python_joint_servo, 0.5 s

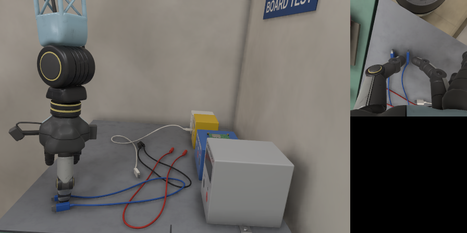R joints 11 55 -10 122 -139 -10 42, 517 -173 27, -7 0 -100, 17 98 -1, 13, tips 0 -19 176, 30 124 157, 0 17 178, -30 125 157. Torso joints 682. Camera 413 -744 378, 55 79 -29, 83 -55 7
arm.servo_j([0.196, 0.956, -0.169, 2.124, -2.428, -0.177, 0.738])
arm.gripper.move(0.013)
arm.move_thumb(0.000, -0.019, 0.176)
arm.move_index(0.030, 0.124, 0.157)
arm.move_middle(0.000, 0.017, 0.178)
arm.move_ring(-0.030, 0.125, 0.157)
torso.move(0.682)

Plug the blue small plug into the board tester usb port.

arm.servo_j([0.198, 0.962, -0.166, 2.121, -2.425, -0.173, 0.735])
arm.move_middle(0.000, 0.018, 0.178)
